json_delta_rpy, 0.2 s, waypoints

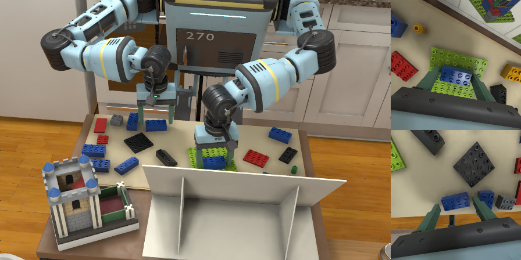R 410 -164 43, 0 -1 -100, 17 -99 1, 76. L 562 16 33, 0 1 -100, 22 -98 -1, 74. Base. Camera 1503 -31 956, -76 -1 -65, -6 100 5

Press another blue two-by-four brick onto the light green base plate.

{"right": {"position": {"x": 0.0, "y": 0.0, "z": -13.0}, "rotation": {"roll": 0.1, "pitch": -0.1, "yaw": 0.0}, "grip": 0.33}, "left": {"position": {"x": -0.2, "y": 0.1, "z": 0.2}, "rotation": {"roll": 0.0, "pitch": 0.1, "yaw": 0.0}}, "base": {"forward": -0.1, "left": 0.1, "turn_left": 0.0}}
